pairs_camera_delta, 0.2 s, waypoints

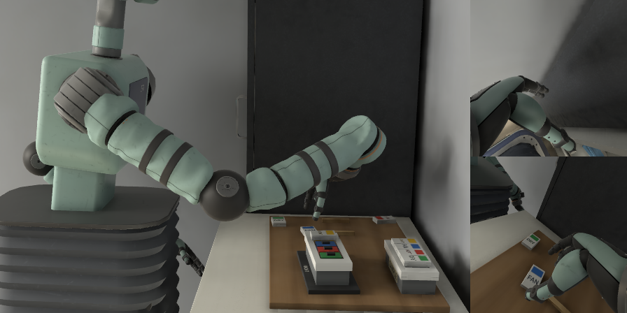R 157 109 1380, -32 93 15, -12 -20 97, 46, tips 12 -1 104, 13 79 105, 5 36 62. L -105 288 1751, 59 63 -51, -34 -38 -86, 81, tips 13 10 103, 18 -89 104, 3 -89 105. Base. Camera 1301, 0 -98 -20

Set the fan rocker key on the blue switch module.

R: position x=-1 y=+10 z=+1 rotation rx=+0.0 ry=+0.2 rz=+0.1 grip=-6 thumb thumb_x=+0 thumb_y=+5 thumb_z=+0 index index_x=+0 index_y=-4 index_z=+0 middle middle_x=+0 middle_y=+0 middle_z=-1 | L: position x=+0 y=+0 z=+0 rotation rx=+0.1 ry=+0.0 rz=-0.1 | base forward=+0 left=+0 turn_left=+0.0
